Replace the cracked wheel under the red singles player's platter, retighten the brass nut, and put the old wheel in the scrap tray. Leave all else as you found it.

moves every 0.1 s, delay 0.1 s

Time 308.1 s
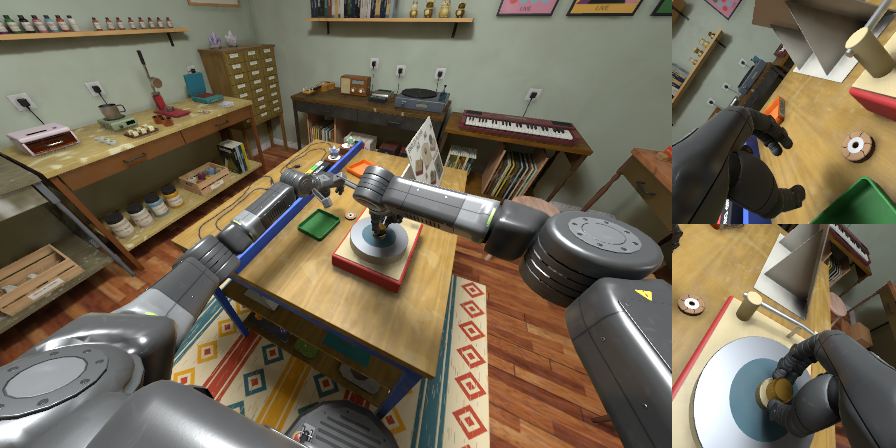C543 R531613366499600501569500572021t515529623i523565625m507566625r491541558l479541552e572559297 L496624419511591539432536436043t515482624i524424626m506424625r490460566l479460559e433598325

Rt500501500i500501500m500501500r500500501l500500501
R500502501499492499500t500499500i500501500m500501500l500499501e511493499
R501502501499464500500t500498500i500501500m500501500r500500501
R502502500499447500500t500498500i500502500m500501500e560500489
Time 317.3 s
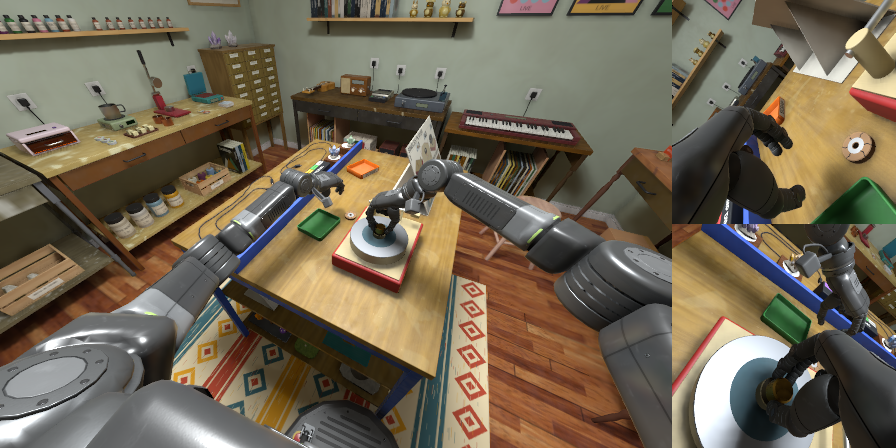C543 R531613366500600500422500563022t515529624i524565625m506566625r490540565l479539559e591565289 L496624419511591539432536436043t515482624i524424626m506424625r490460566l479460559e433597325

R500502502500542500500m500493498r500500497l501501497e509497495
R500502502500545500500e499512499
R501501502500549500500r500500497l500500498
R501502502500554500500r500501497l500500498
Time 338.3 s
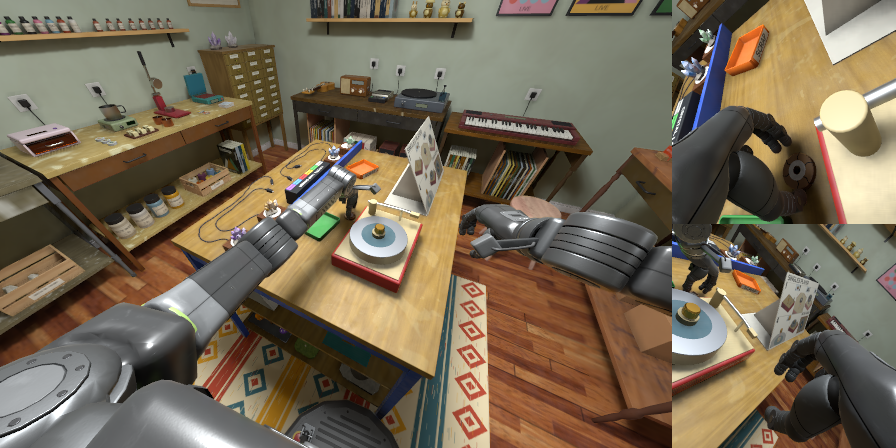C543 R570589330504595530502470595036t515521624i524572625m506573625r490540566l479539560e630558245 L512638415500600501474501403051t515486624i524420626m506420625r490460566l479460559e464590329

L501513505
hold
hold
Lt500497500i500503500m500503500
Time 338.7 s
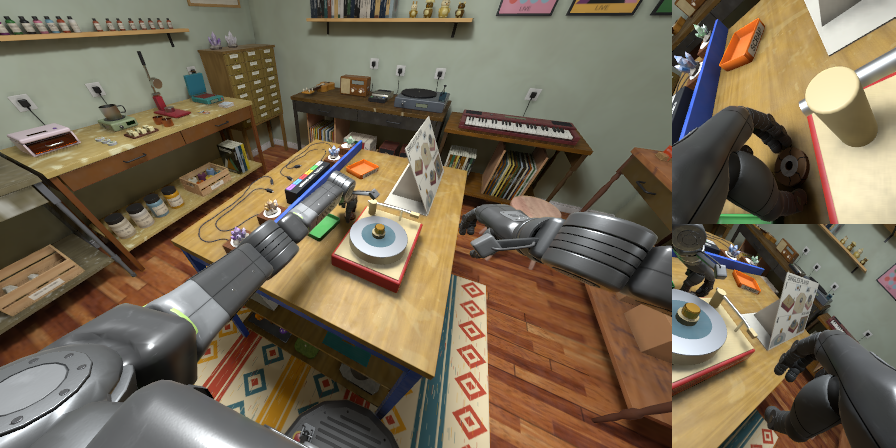C543 R570589330504595530502470595036t515521624i524572625m506573625r490540566l479539560e630558245 L512642415500600501474501403051t515486624i524420626m506420625r490460566l479460559e465591329

Lt500491500i500509500m500508500
Lt500488500i500512500m500512500
Lt500492500i500508500m500508500
Lt500496499i500501499m500500499r500500499
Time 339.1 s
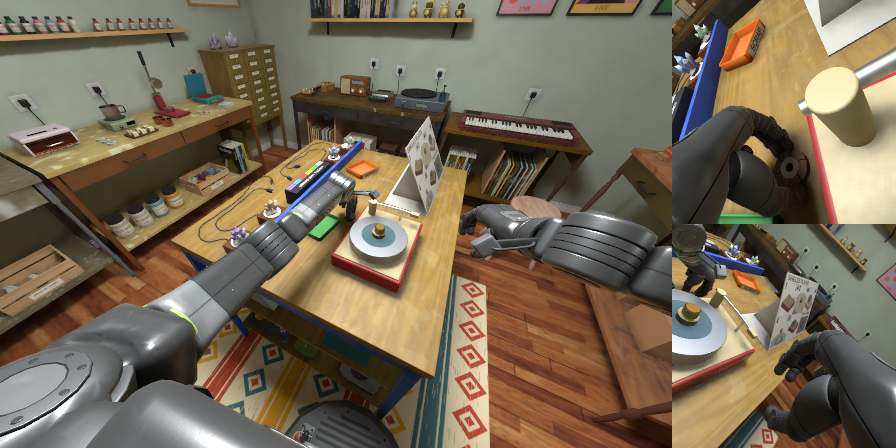C543 R570589330504595530502470595036t515521624i524572625m506573625r490540566l479539560e630558245 L512642415500600501474501403038t515481625i524428626m506427626r490460566l479460559e465591329

Lt501490497i499502498m500501498r500500497l500500498
Lt501486497i499504499m500503498
Lt501488497i499505499m500505498r500500497l501500497
Lt501488498i499508499m500507498r500500497
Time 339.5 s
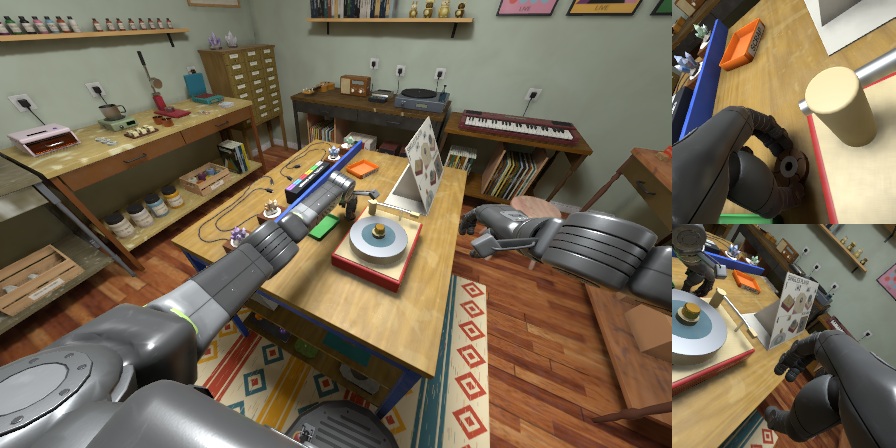C543 R570589330504595530502470595036t515521624i524572625m506573625r490540566l479539560e630558245 L512642415500600501474501403038t515479624i524426625m506426625r490460563l479460557e465591329

Lr500500497l501499498
Lr500500497l500500498
hold
L502498505r500499497l500500498
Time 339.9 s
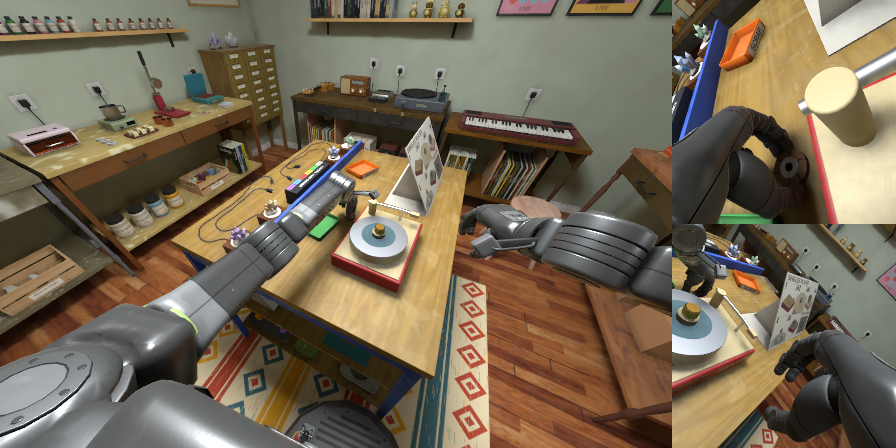C543 R570589330504595530502470595036t515521624i524572625m506573625r490540566l479539560e630558245 L512642415500600501474501403038t515480624i524427625m506427625r490460560l479460555e465591329

L502489505
L501478506i499506499m500506499r500499498l500499498
L500470505
L496467502500499500500
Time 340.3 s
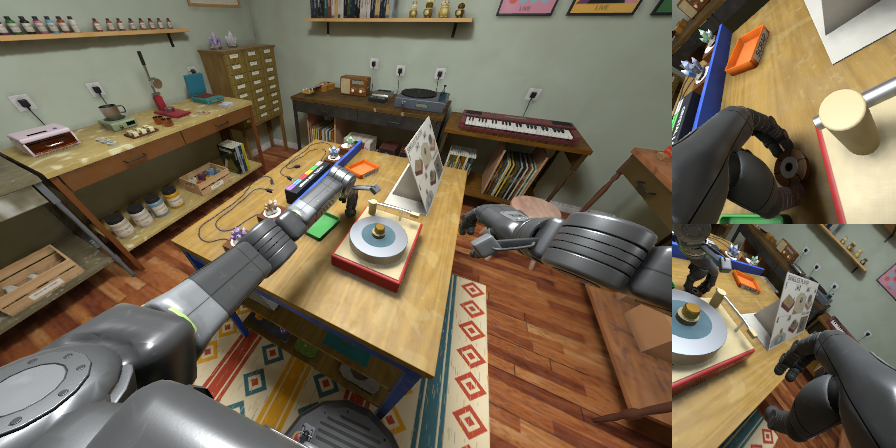C543 R570589330504595530502470595036t515521624i524572625m506573625r490540566l479539560e630558245 L512635415500600501474501403038t515480624i524427625m506427625r490459557l478459552e464590329

L489468497501498500500r500499499l500499499
L477471491502496499500
L464475484505493499500e442523491
L454478479506491499500r499499499
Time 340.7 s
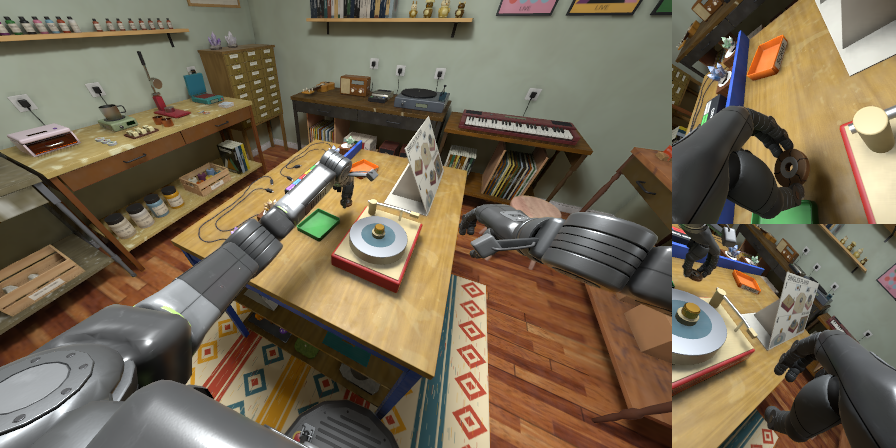C543 R570589330504595530502470595036t515521624i524572625m506573625r490540566l479539560e630558245 L506622412500600504478504402038t515480624i524427625m506427625r490458556l478458551e456591330

L450481476507491499500
L450481477507491498500
L449481477507490498500
L450480477507490498500
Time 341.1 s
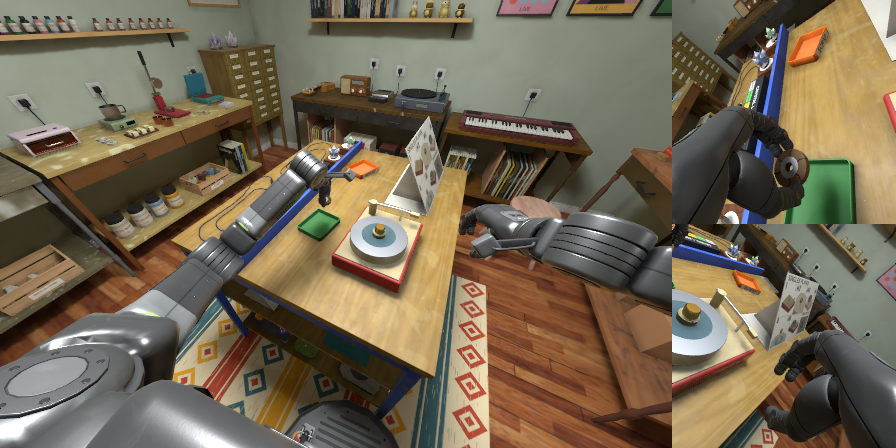C543 R571589330504595530502470595036t515521624i524572625m506573625r490540566l479539560e630558245 L487613403501599515491515401038t515480624i524427625m506427625r490457556l478458551e434599325

L450481476506491498500
L449480476506491499500
L449480477506490499500
L450479477506490499500e447489471
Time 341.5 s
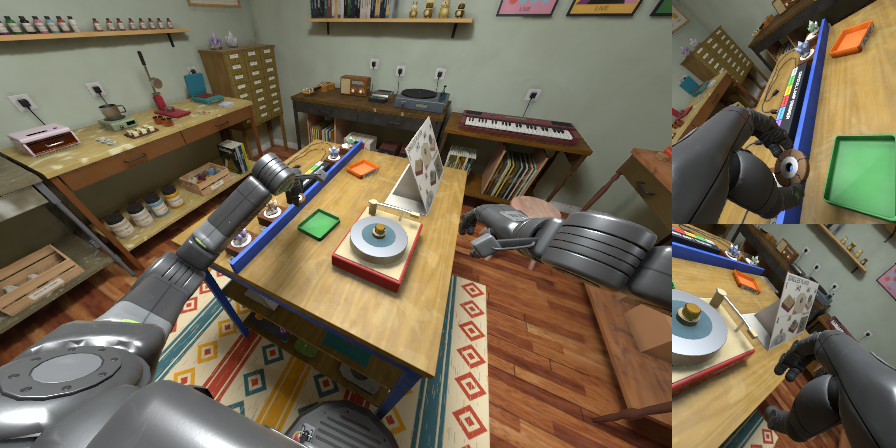C543 R571589330504595530502470595036t515521624i524572625m506573625r490540566l479539560e630558245 L466604393501597524504524403038t515480624i524427625m506427625r490457556l478458551e416601317

L450480477505490499500
L451480477504490499500
L452480478503490500500
L450479478501490500500
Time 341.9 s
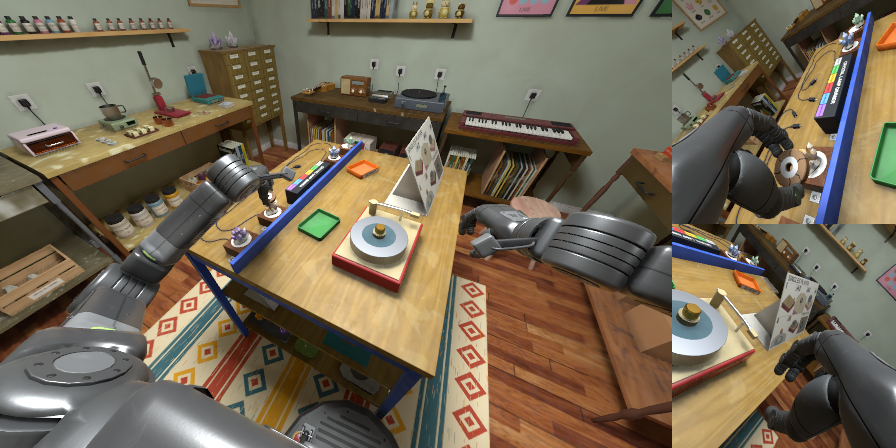C543 R571589331505595530502470595036t515521624i524572625m506573625r490540566l479539560e631558246 L446596383499595532518531407038t515480624i524427625m506427625r490457556l478458551e399597307

L451479479500490501500
L453478480499490501500
L454478479499490501500e474486467
L454478479499490501500
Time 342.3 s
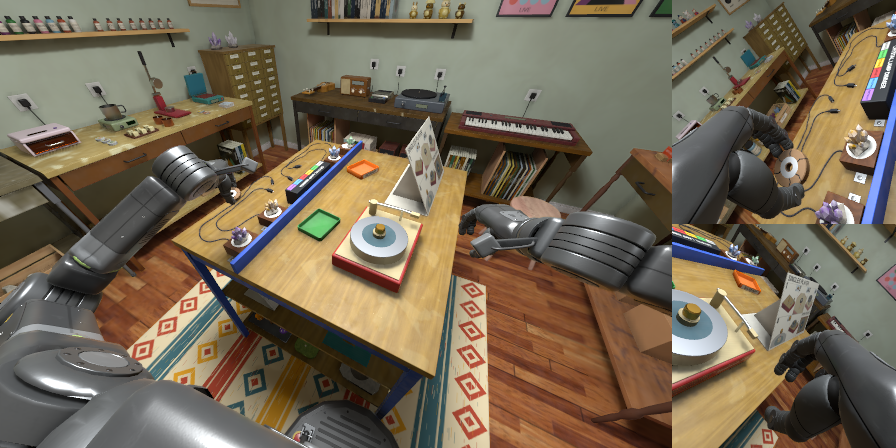C543 R571589331505595530502470595036t515521624i524572625m506573625r490540566l479539560e631558246 L426587374494595532530532410038t515480624i524427625m506427625r490457556l478458551e385588296

L452479478499489502500
L451479478498489502500
L451480477498489501500
L452481478498490501500
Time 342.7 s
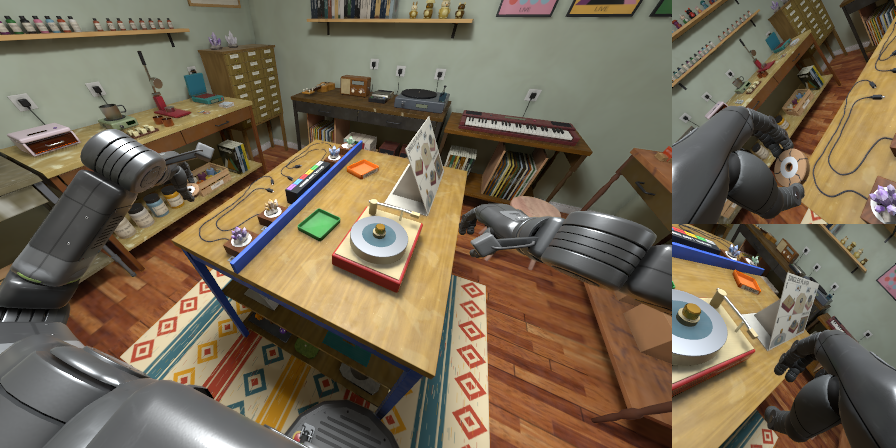C543 R571589331505595530502470595036t515521624i524572625m506573625r490540566l479539560e631558246 L406578364489595530542532415038t515480624i524427625m506427625r490457556l478458551e380587288

L454482479499490501500
L461485483499491501500
L471489488499493501500
L483494494499496501500
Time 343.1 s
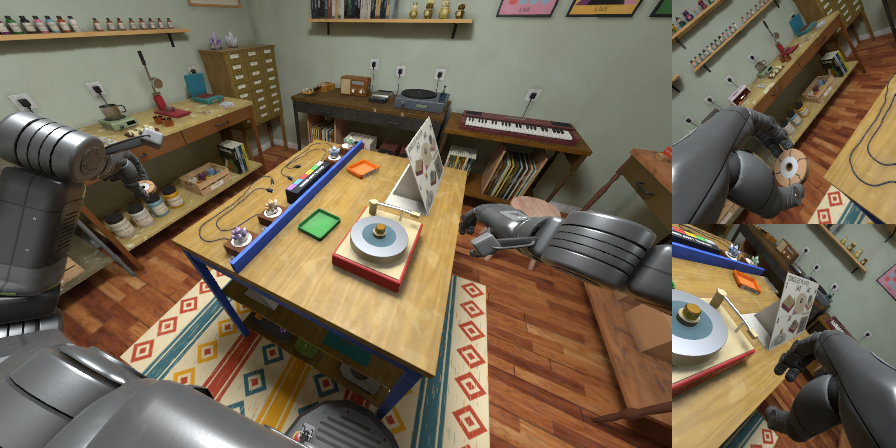C543 R571589331505595530502470595036t515521624i524572625m506573625r490540566l479539560e631558246 L388570356484595528552532421038t515480624i524427625m506427625r490457556l478458551e380591284

L494498499
L500500501499499500500
hold
hold
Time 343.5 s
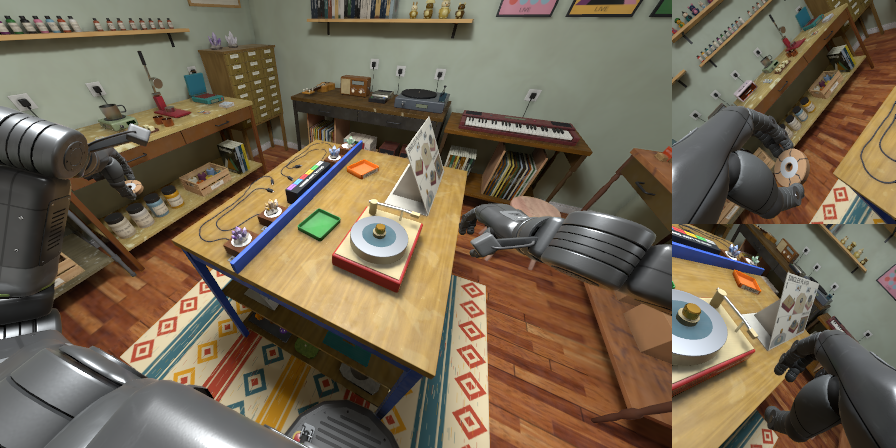C543 R571589331505595530502470595036t515521624i524572625m506573625r490540566l479539560e631558246 L385569354483595526554531422038t515480624i524427625m506427625r490457556l478458551e380591283

hold
B499501495
B499503487
B498506476
B497508467
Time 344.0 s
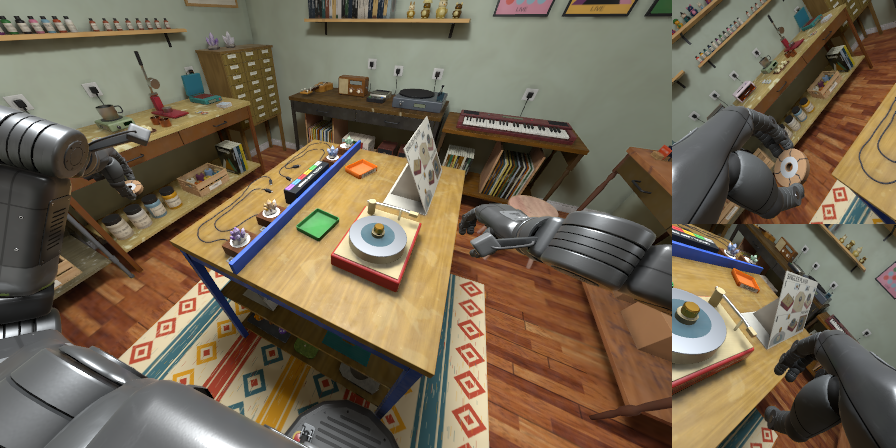C543 R571589331505595530502470595036t515521624i524572625m506573625r490540566l479539560e630558246 L385569354483595526554531422038t515480624i524427625m506427625r490457556l478458551e379591283

B495511457
B494513449
B494515440
B494516434
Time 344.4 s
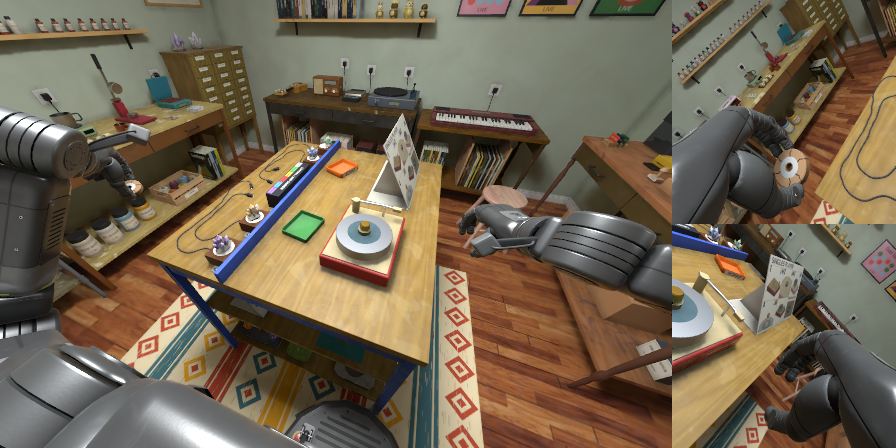C543 R571589331505595530502470595036t515521624i524572625m506573625r490540566l479539560e630558246 L384569354483595526554531422038t515480624i524427625m506427625r490457556l478458551e379591283

B493518427
B493520422
B493520419
B492521416
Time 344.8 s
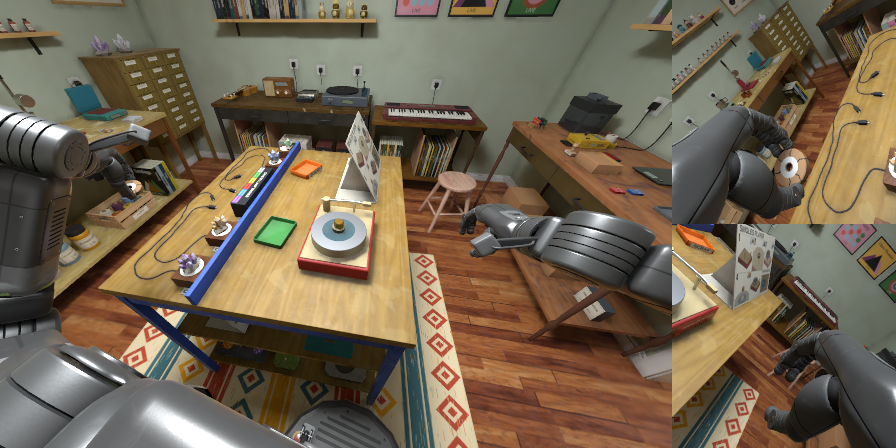C543 R571589331505595530502470595036t515521624i524572625m506573625r490540566l479539560e630558246 L385569354483595526554531422038t515480624i524427625m506427625r490457556l478458551e379591283

B493521414
B494523410
B495522412
B493521416
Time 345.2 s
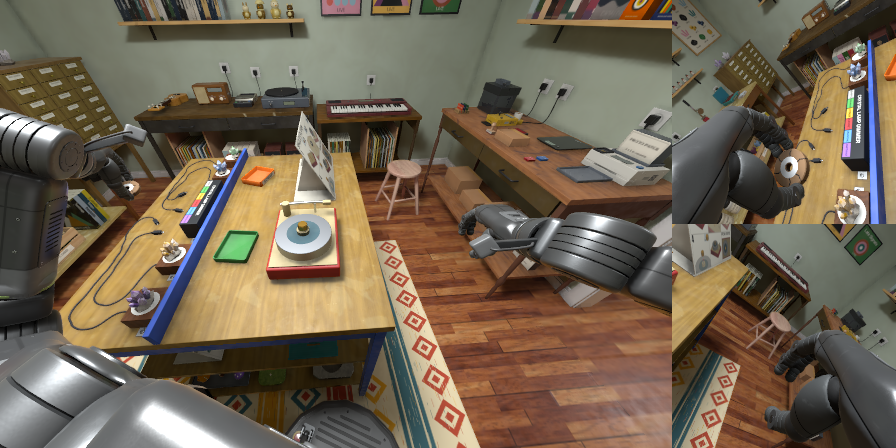C543 R568590330504595530502470595036t515521624i524572625m506573625r490540566l479539560e626558246 L382568353482595526554532422038t515480624i524427625m506427625r490457556l478458551e375592282

B492520419
B491519423
B492517429
B493515435
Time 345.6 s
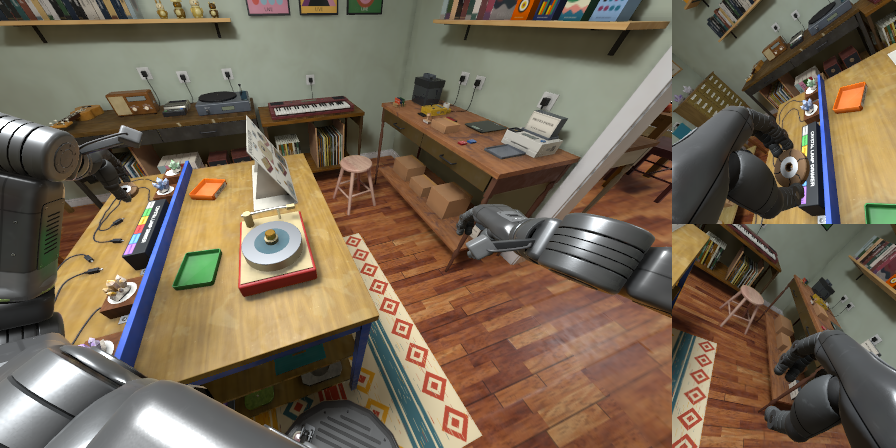C543 R568589329505595530502470595036t515521624i524572625m506573625r490540566l479539560e627558245 L382569353483595526554531422038t515480624i524427625m506427625r490457556l478458551e377593281

B494513443
B495512450
B496510459
B497508468
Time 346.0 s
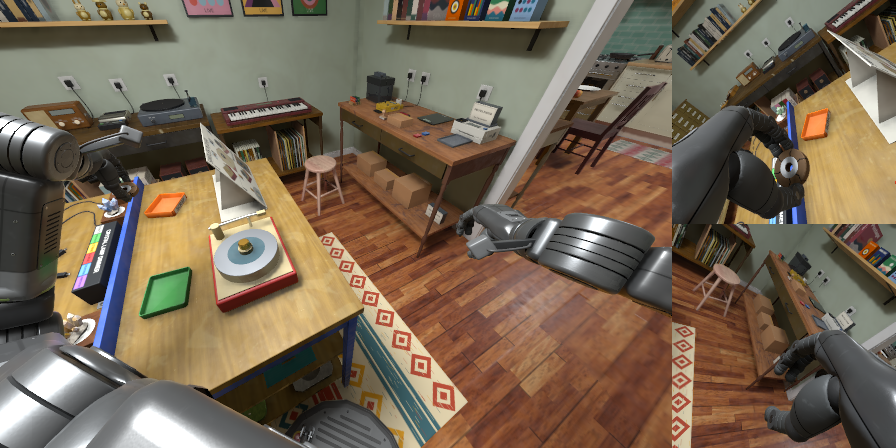C543 R568589329504595530502470595036t515521624i524572625m506573625r490540566l479539560e627558245 L382569353483595526554531422038t515480624i524427625m506427625r490457556l478458551e377593281

B498505479
B498503488
hold
hold
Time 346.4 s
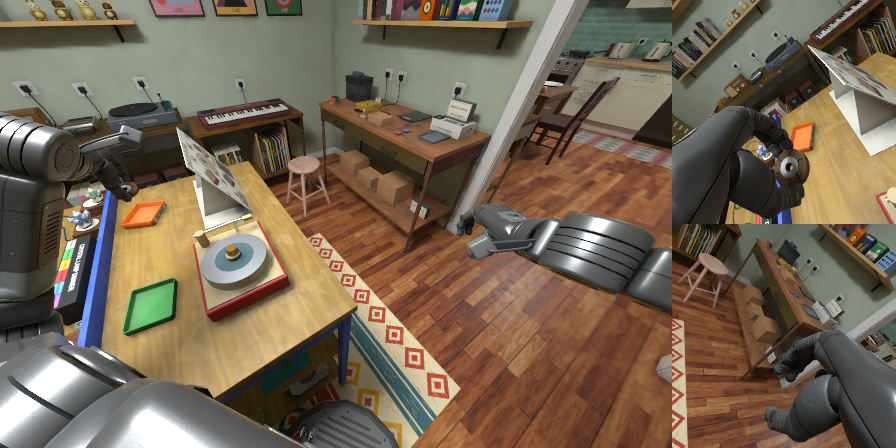C543 R568589329504595530502470595036t515521624i524572625m506573625r490540566l479539560e627558245 L382569353483595526554531422038t515480624i524427625m506427625r490457556l478458551e377593281

hold
hold
L492504508500499500500
L483505515500498500500
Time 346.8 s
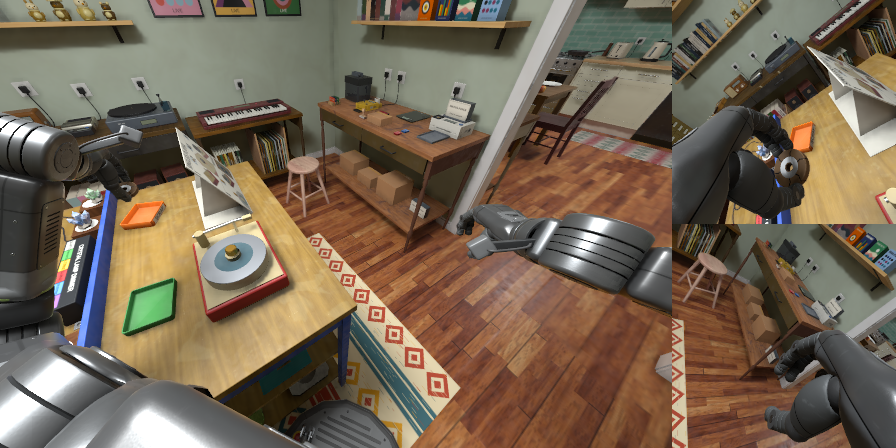C543 R568589329504595530502470595036t515521624i524572625m506573625r490540566l479539560e627558245 L382569353483595526554531422038t515480624i524427625m506427625r490457556l478458551e377593281

L472508526501497500500
L463509534502496501500
L456511539502496501500
L455510541502496501500
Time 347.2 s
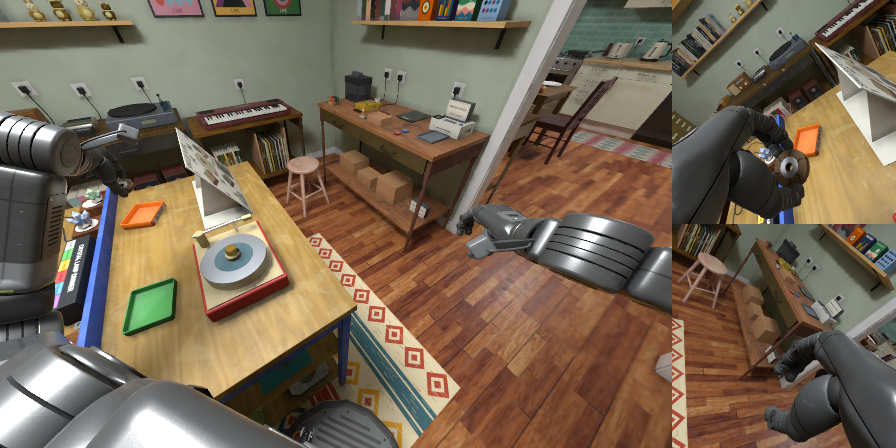C543 R568589329504595530502470595036t515521624i524572625m506573625r490540566l479539560e627558246 L372571361482595526557532424038t515480624i524427625m506427625r490457556l478458551e377592282

L454510542502495501500e495484506
L455510542502495501500e494479507
L455511543502495501500e494475509
L457510542502496501500e495473510
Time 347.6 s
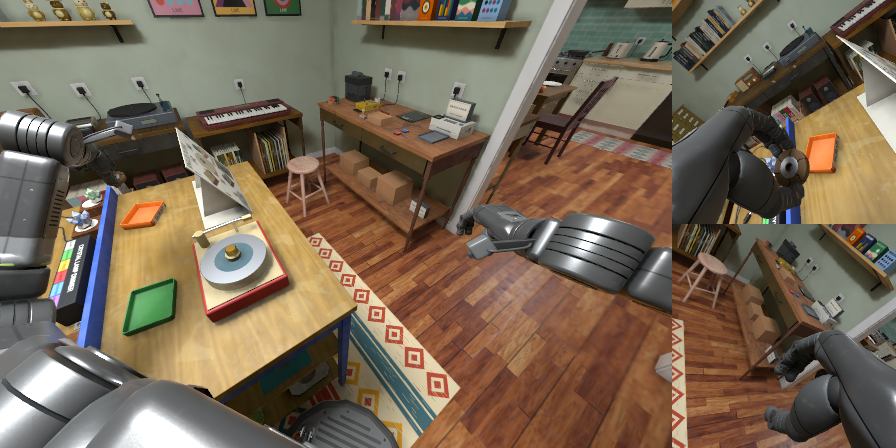C543 R568589329504595530502470595036t515521624i524572625m506573625r490540566l479539560e627558245 L354575377479594527561534429038t515480624i524427625m506427625r490457556l478458551e375585285

L465509536502497501500e496475509
L475506528502498501500
L481505525502499501500
L482504525502499501500
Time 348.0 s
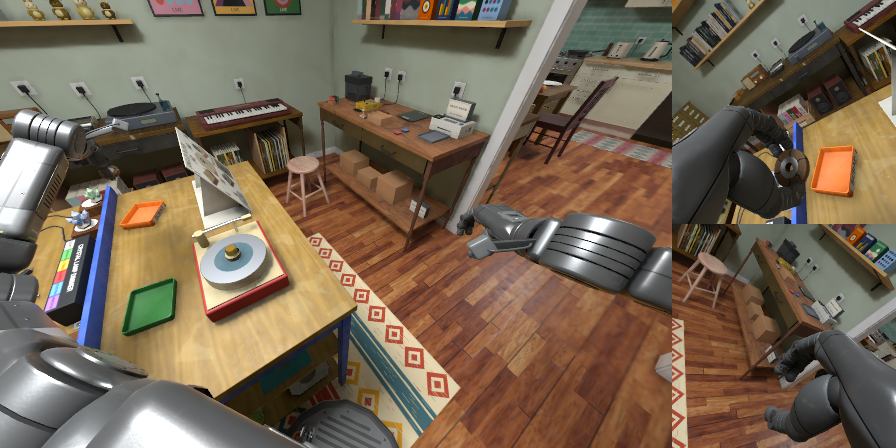C544 R568589329504595530502470595036t515521624i524572625m506573625r490540566l479539560e627558245 L340578389477594527564535432038t515480624i524427625m506427625r490457556l478458551e373572289

L480504522502498501500e502486509
L481504519502497500500e505496511
L482505519e508502515
L482504518501498500500e509503515
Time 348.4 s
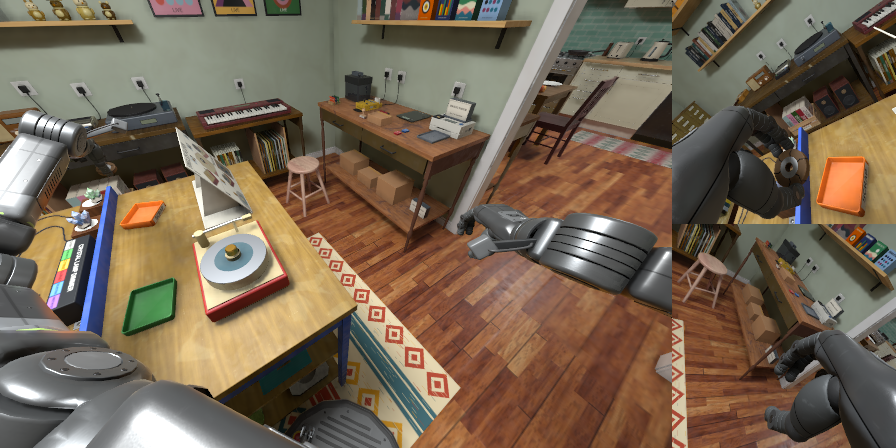C543 R568589329504595530502470595036t515521624i524572625m506573625r490540566l479539560e627558245 L333579395475593528566538435038t515480624i524427625m506427625r490457556l478458551e375567294

L482504516e510504515
L482504515501498501500e511503516
L482503516501498501500
L481505518501498501500
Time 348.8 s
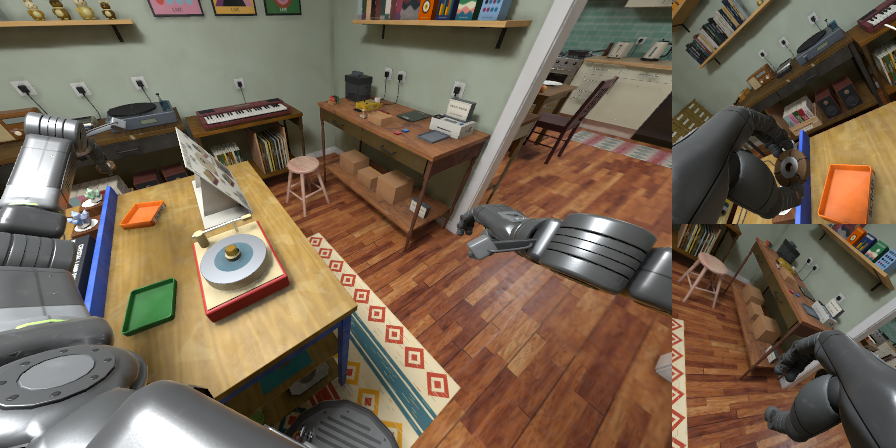C543 R568589329504595530502470595036t515521624i524572625m506573625r490540566l479539560e627558245 L327580401475592529567538436038t515480624i524427625m506427625r490457556l478458551e381570303

L484505516
L489504511
L494502506500499500500
L496501504500499500500
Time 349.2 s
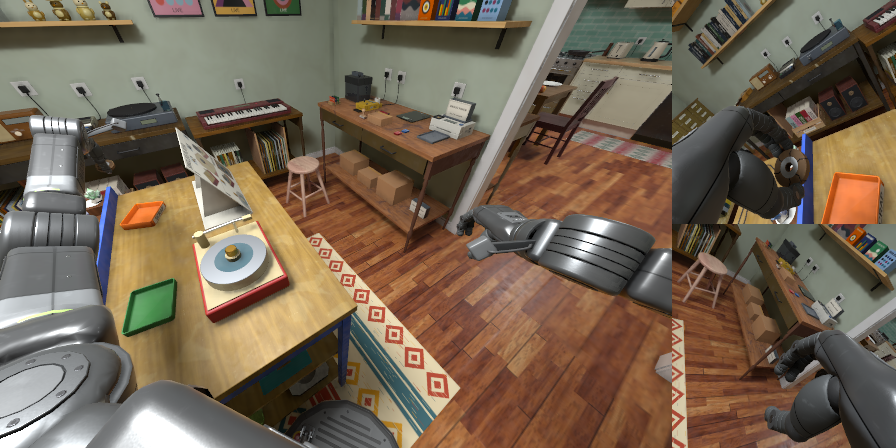C543 R568590329504595530502470595036t515521624i524572625m506573625r490540566l479539560e627558245 L322582405474592529567539437038t515480624i524427625m506427625r490457556l478458551e387567311

R499501501
hold
Le491500491
Le489497489
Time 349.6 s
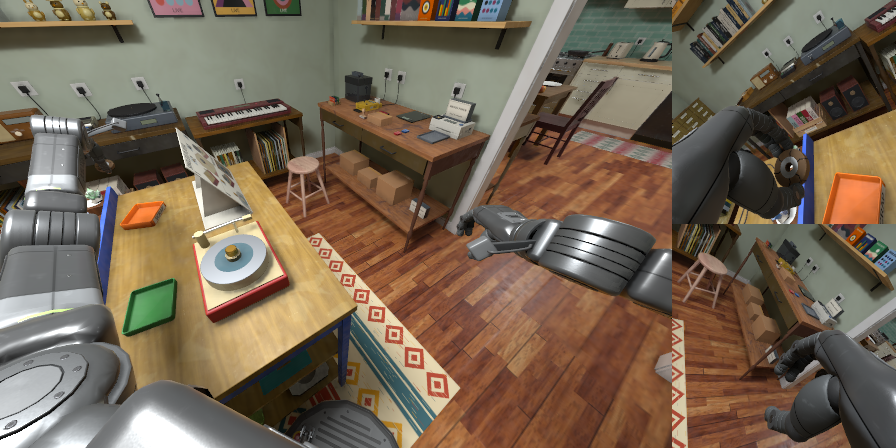C543 R568590329504595530502470595036t515521624i524572625m506573625r490540566l479539560e627558245 L322581405473592529568539438038t515480624i524427625m506427625r490457556l478458551e388567312

Le487494487
Le487492487
Le488493487
Le488491487
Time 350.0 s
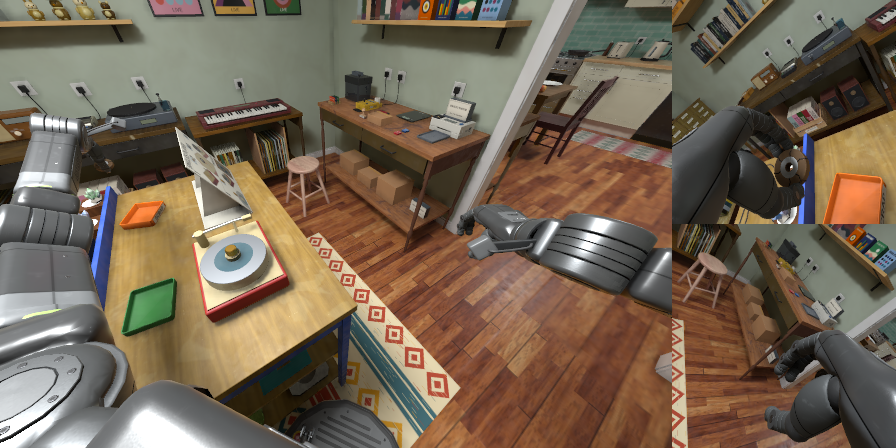C544 R568589329504595530502470595036t515521624i524572625m506573625r490540566l479539560e627558245 L322581405473592529568539438038t515480624i524427625m506427625r490457556l478458551e385564310

hold
L497502504e489492487
Le489492488
Le489490486
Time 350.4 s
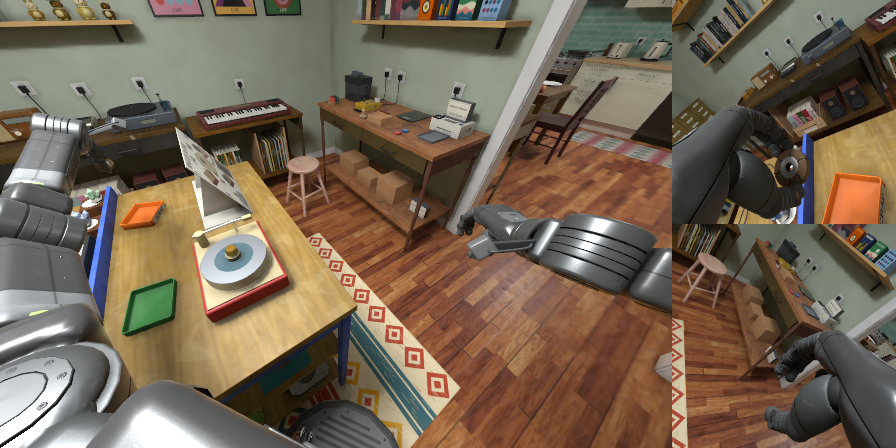C543 R568589329504595530502470595036t515521624i524572625m506573625r490540566l479539560e627558245 L323581405473592529568539438038t515480624i524427625m506427625r490457556l478458551e384561308

hold
Le490491487
hold
Re504499492 L497502503e490489488
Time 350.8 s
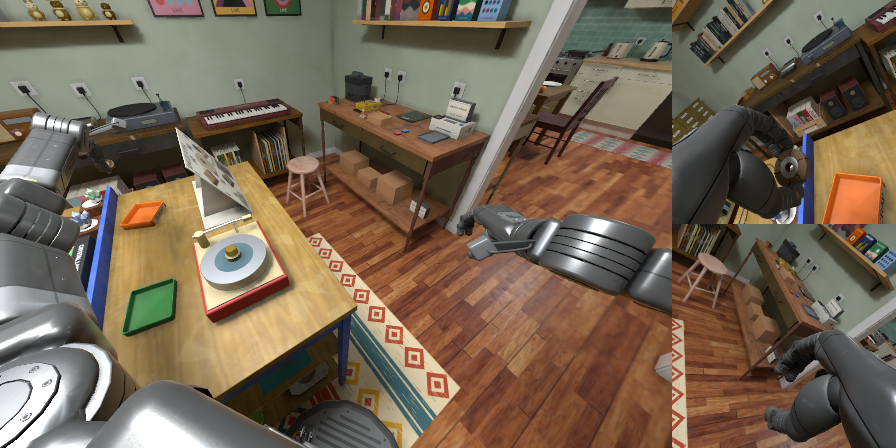C543 R568589329504595530502470595036t515521624i524572625m506573625r490540566l479539560e627558245 L322581405473592529568539438038t515480624i524427625m506427625r490457556l478458551e383559308

Le490491488
hold
Le493491490
Le492491491
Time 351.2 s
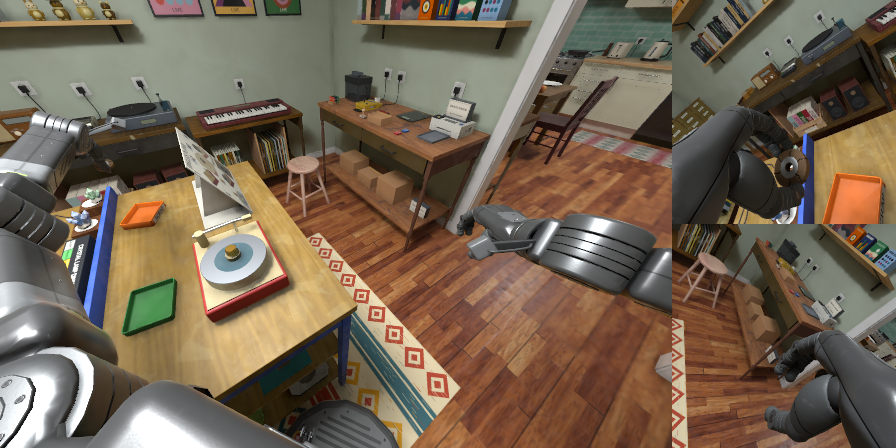C543 R568589329504595530502470595036t515521624i524572625m506573625r490540566l479539560e627557245 L322581405474592529568539438038t515480624i524427625m506427625r490457556l478458551e382556307

Le492490491
Le492490491
Re504499492 L497502504e493480490
Le493476490
hold
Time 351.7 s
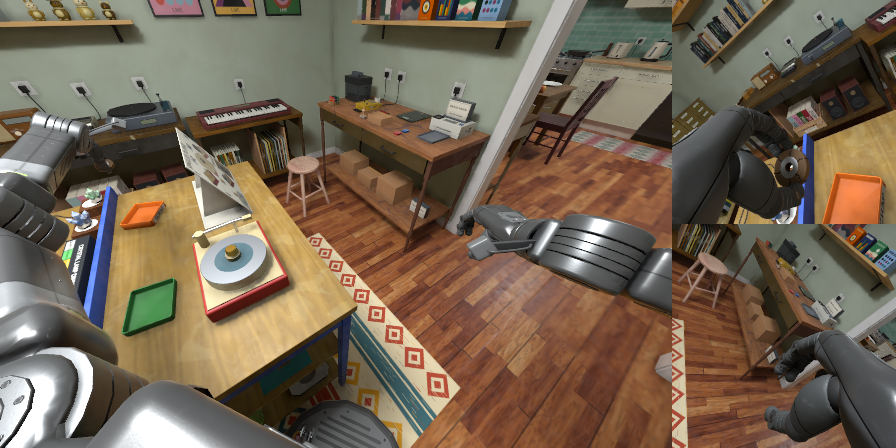C543 R568589329504595530502470595036t515521624i524572625m506573625r490540566l479539560e627557245 L323581405473592529568539438038t515480624i524427625m506427625r490457556l478458551e382555307

L493503501e494481490
L494504502e494487492
Le495490494
hold
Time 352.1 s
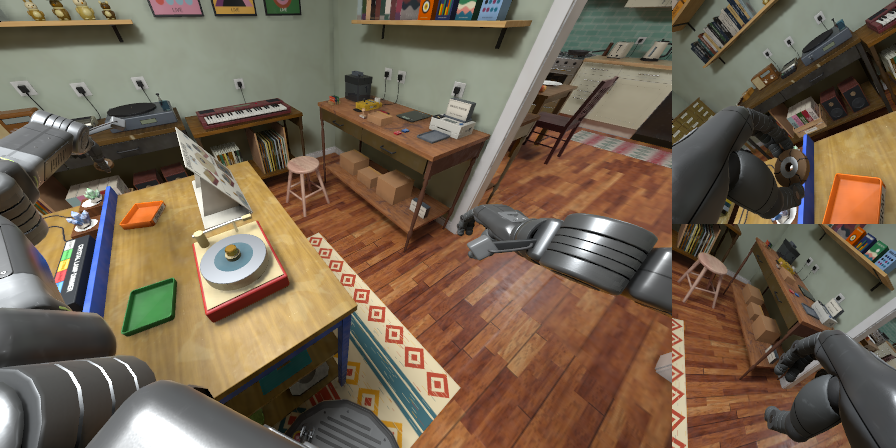C543 R568589329504595530502470595036t515521624i524572625m506573625r490540566l479539560e627557245 L322581405474592529568539438038t515480624i524427625m506427625r490457556l478458551e383548306

Le496489493
L496502505
hold
hold
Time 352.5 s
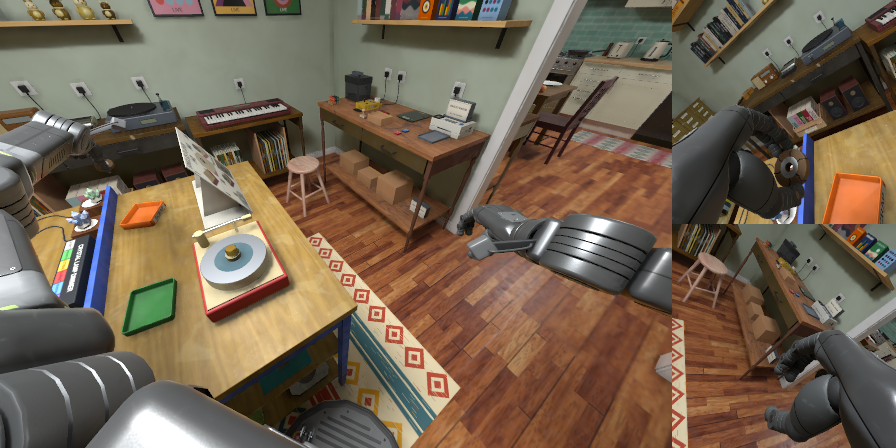C543 R568589329504595530502470595036t515521624i524572625m506573625r490540566l479539560e627557245 L323581405473592529568539438038t515480624i524427625m506427625r490457556l478458551e383545306

hold
R499503502e503506492 L496504506
R499508502e503518493 L496509506e493508493
R500516502e503530495 L496516506499500500500e492520491
R500523502e503538496 L496523505e490530490
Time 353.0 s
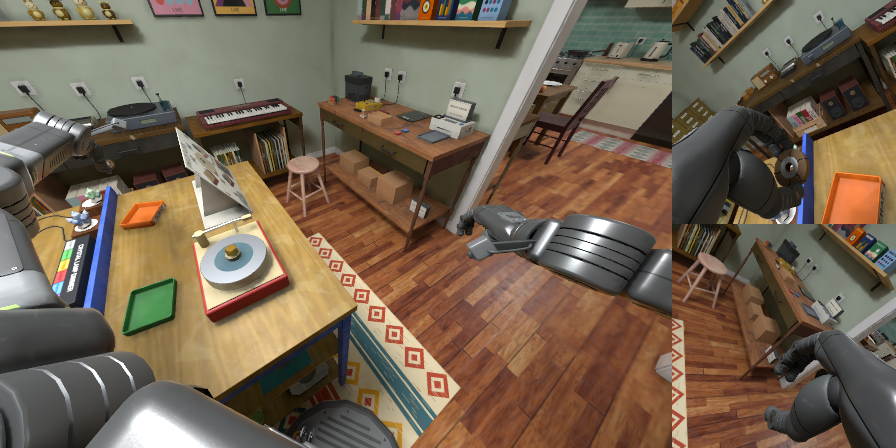C544 R568590329504595530502470595036t515521624i524572625m506573625r490540566l479539560e627560245 L323582405474592529568539438038t515480624i524427625m506427625r490457556l478458551e383546307

R499527502e503543497 L496528505e489535490
R499531502e502545497 L496532505e489537490
R499533502499500500500e502544497 L497533505e490536490
R500529502e503537496 L498529504499500500500e490532490
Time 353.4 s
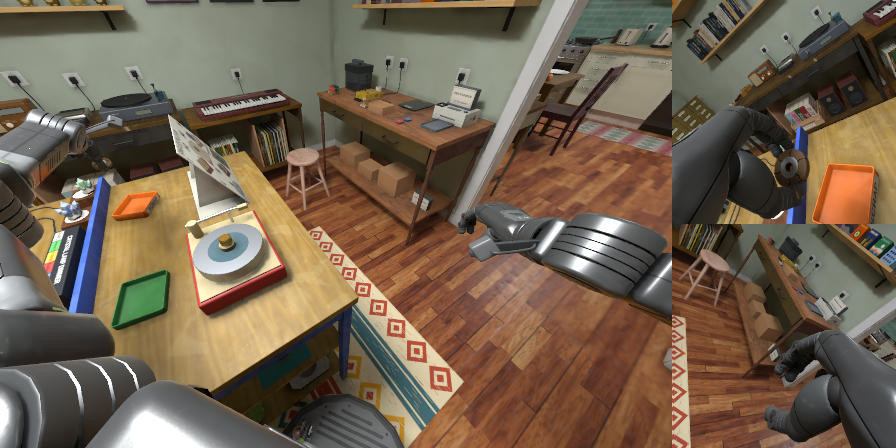C545 R567590326504595530502470595036t515521624i524572625m506573625r490540566l479539560e626567244 L321582402473592528568539438038t515480624i524427625m506427625r490457556l478458551e381550303

R500524502e503531497 L498525503e491528490
R500522502e504529497 L498523503e491527489
R499524502e503530498 L498525503e491527490
R499523502e503529499 L498524503e491526490
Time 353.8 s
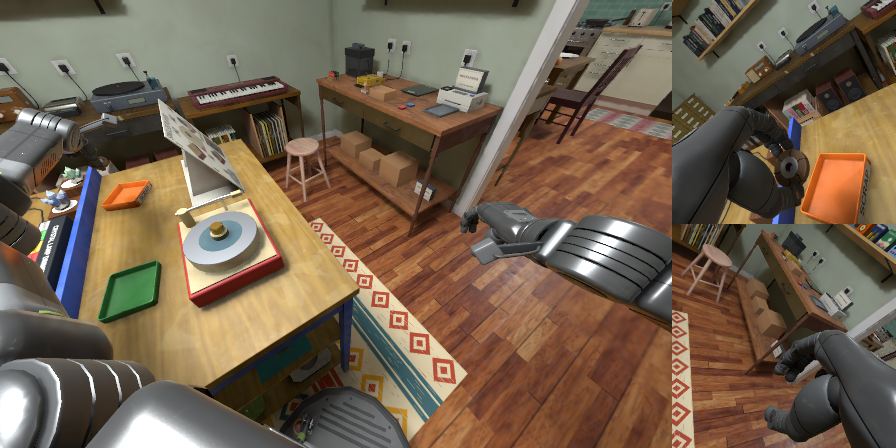C546 R566590322504596529502471596036t515521624i524572625m506573625r490540566l479539560e624572242 L320582398473592528568538438038t515480624i524427625m506427625r490457556l478458551e378552299

R499523502e504530499 L498524503e492526490
R499522502e504530500 L499523503e492527490
R500523502e504531500 L498524503e492527490
R499522501e504532501 L498524503e493527491
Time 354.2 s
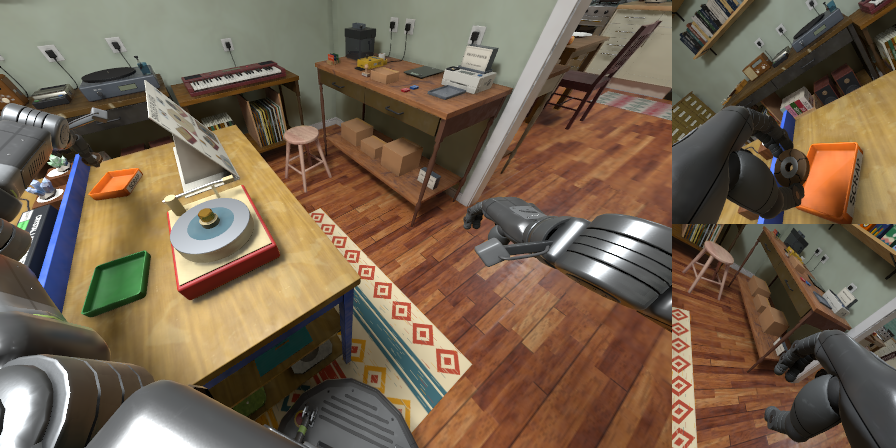C549 R564589318504596529501471596036t515521624i524572625m506573625r490540566l479539560e623575239 L318581393473592527568538438038t515480624i524427625m506427625r490457556l478458551e375553293

R499523501e503533502 L498525502e493527491
R499521501e502532503 L498522502e493526490
R499519501e502532505 L498519501e493525491
R499512501e502528507 L498512501e494521491
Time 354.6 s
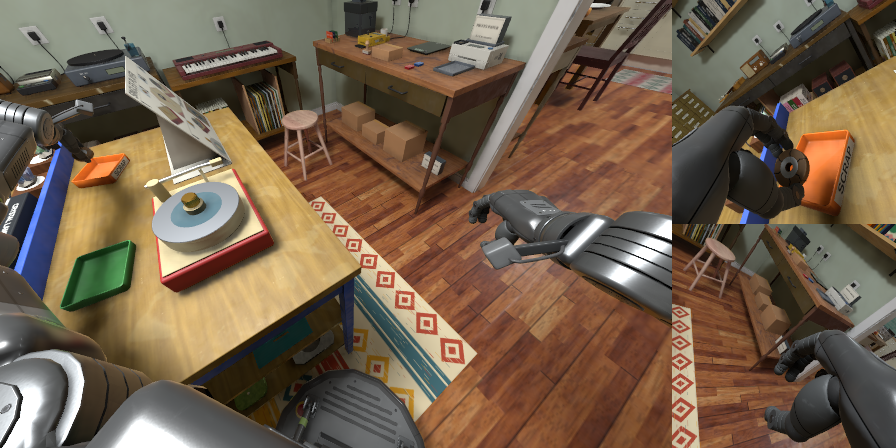C551 R561587312504596529501471596036t515521624i524572625m506573625r490540566l479539560e621578237 L315579387473592527568538438038t515480624i524427625m506427625r490457556l478458551e372553287

R499505501501500500500e501519504 L498507501501500500500e495513491
Re501508499
hold
hold
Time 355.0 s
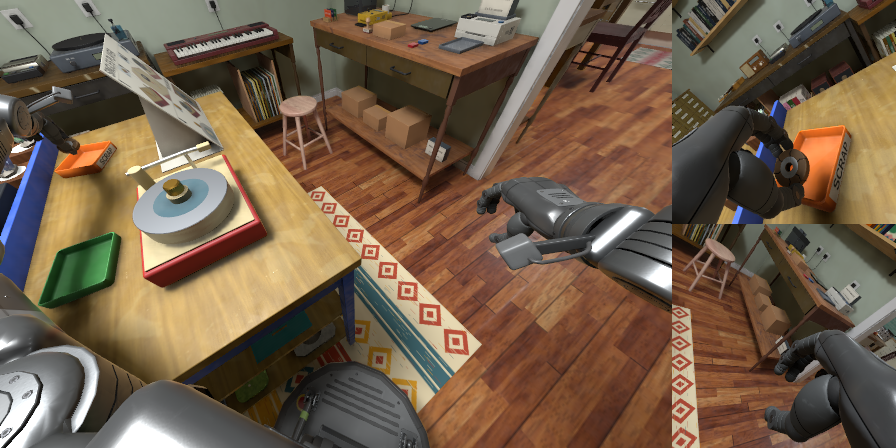C553 R560582308504595530501470595036t515521624i524572625m506573625r490540566l479539560e619579237 L313574382473592528568539438038t515480624i524427625m506427625r490457556l478458551e370553282

hold
R500503502
L497505505
L492509511i500506499m499507498
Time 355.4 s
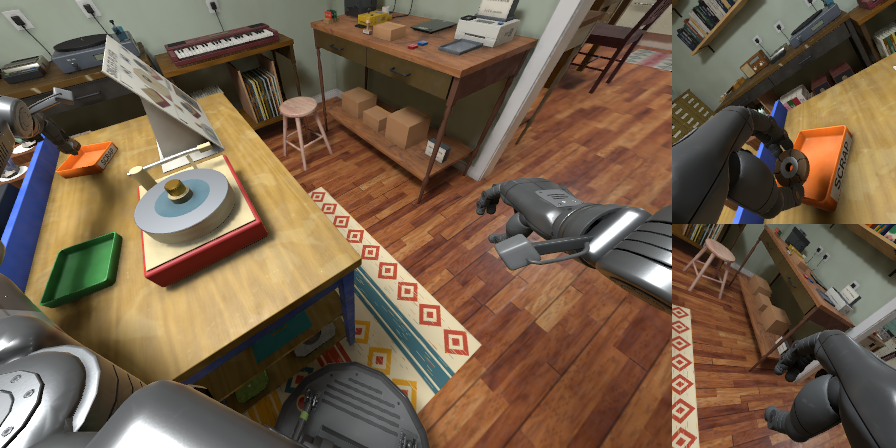C553 R560582308504595530501470595036t515521624i524572625m506573625r490540566l479539560e619580237 L314574382473592528568539438038t515480624i524427625m506427625r490457556l478458551e370553282

L487514518
L483521524501499500500
L482524524503497500500
L485524519504496501500
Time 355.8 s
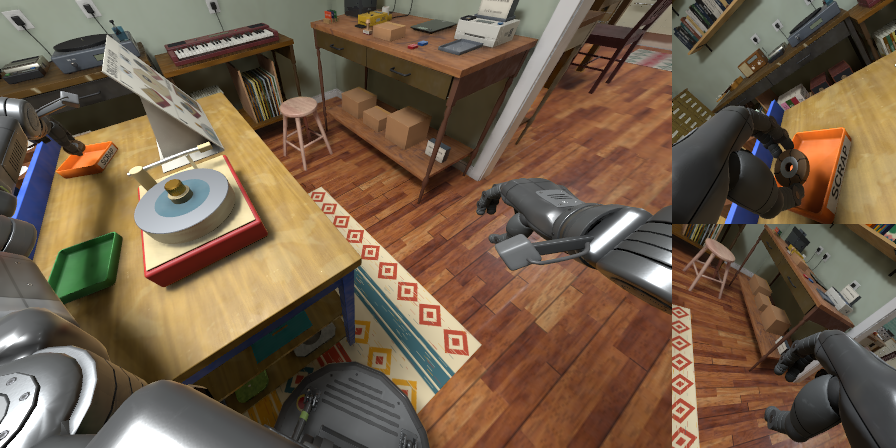C553 R560582308504595530501470595036t515521624i524572625m506573625r490540566l479539560e619580237 L310578387473592529569539439037t515480624i524427625m506427625r490457556l478458551e375555292

L489518513503496501500
L492510508
L495505506501499500500
L495503505
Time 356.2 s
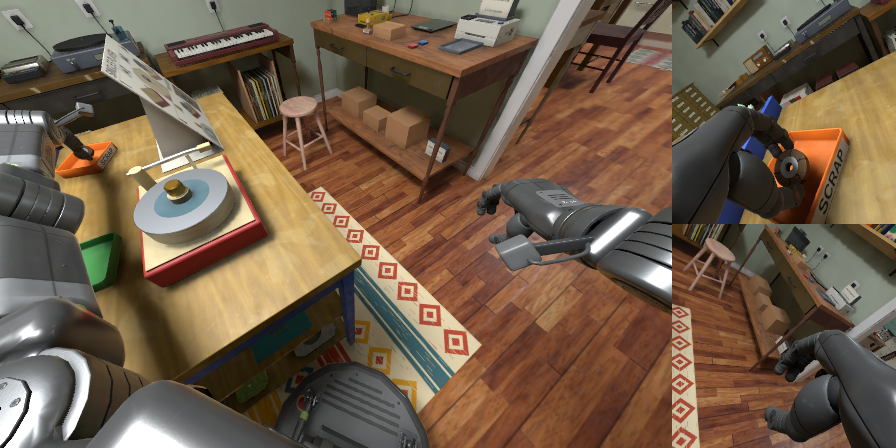C553 R560582308504595530501470595036t515521624i524572625m506573625r490540566l479539560e619580237 L307585391471591531571542444037t515480624i524427625m506427625r490457556l478458551e384555302

hold
hold
hold
hold
L495503505
